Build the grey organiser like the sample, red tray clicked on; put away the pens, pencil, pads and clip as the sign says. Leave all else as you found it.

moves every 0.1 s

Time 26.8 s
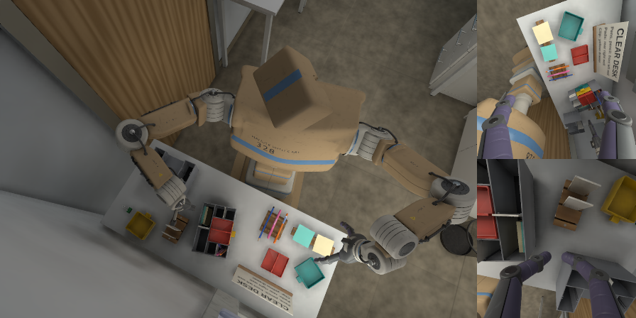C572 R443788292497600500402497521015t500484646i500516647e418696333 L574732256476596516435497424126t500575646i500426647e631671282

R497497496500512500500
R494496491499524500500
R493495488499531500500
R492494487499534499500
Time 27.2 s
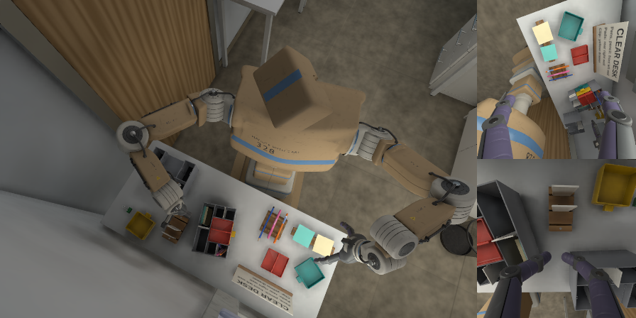C572 R440786288498600500415498553015t500484646i500516647e419696332 L574732256476596516435497424126t500575646i500426647e631671282

R491492486499537499500
R491492487499536500500
R491493487499536500500e508496491
R491493487499535500500e509493491
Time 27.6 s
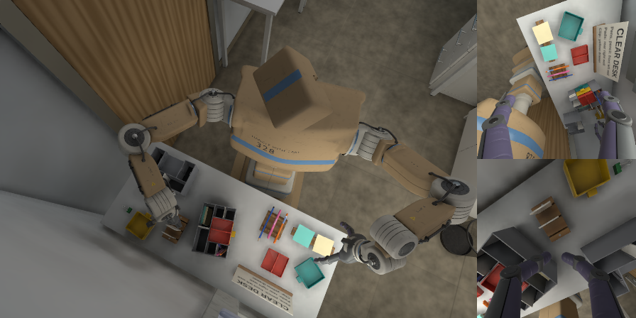C572 R436784282499600500455499589015t500484646i500516647e420696330 L574732256476596516435497424126t500575646i500426647e631671282

R491493486499536500500e509497490
R491495487499536500500
R491497487500536500500
R492499487499536499500e509502488
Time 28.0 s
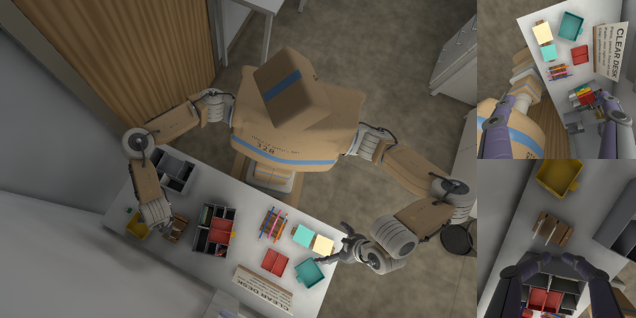C572 R432783275500600500506500600015t500484646i500516647e423696327 L574732256476596516435497424126t500575646i500426647e631671282

R492504489499535500500e508503489
R494508491500532500500e507508489
R497514496500521500500
R499516499499509500500
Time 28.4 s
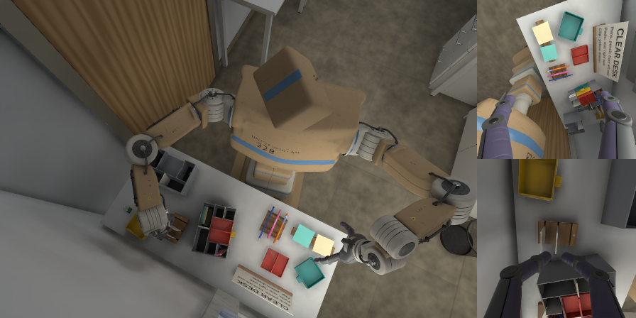C572 R429788272500600500544500590015t500484646i500516647e425699323 L574732256476596516435497424126t500575646i500426647e631671282

R500510501
hold
R501498501500500500500
R501498501
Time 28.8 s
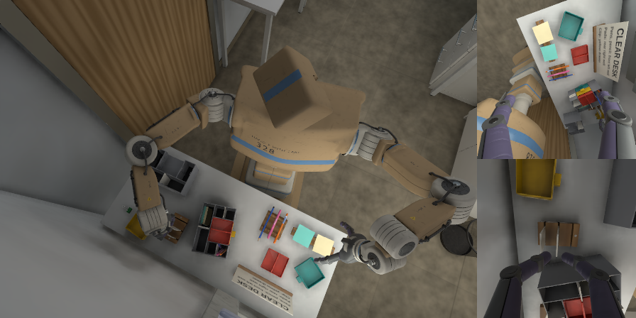C572 R429789272501600500545500589015t500484646i500516647e425701323 L574732257476596516435497424126t500575646i500426647e631671282

hold
hold
hold
R498504503502500500500
R496509503503501499500
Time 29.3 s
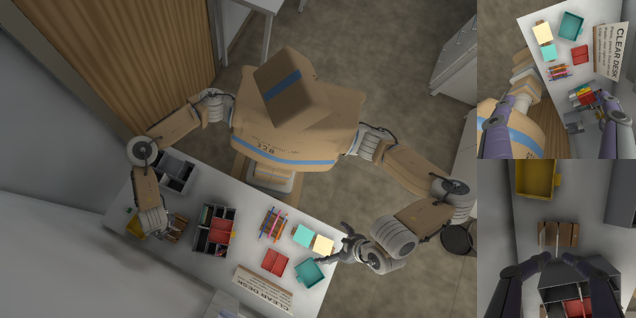C572 R429790272500600501544499590015t500484646i500516647e425701322 L574732256476596516435497424126t500575646i500426647e631671282

R498514502503501499500
R500516502
R501516502
R500513501
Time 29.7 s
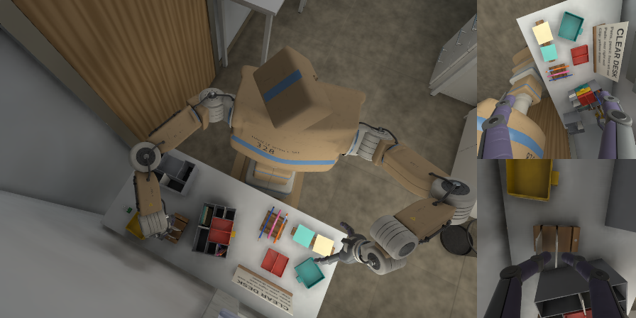C572 R428797272502600504545496589015t500484646i500516647e426706320 L574732256476596516435497424126t500575646i500426647e631671282

R501507501
R501501501
R501499502
hold
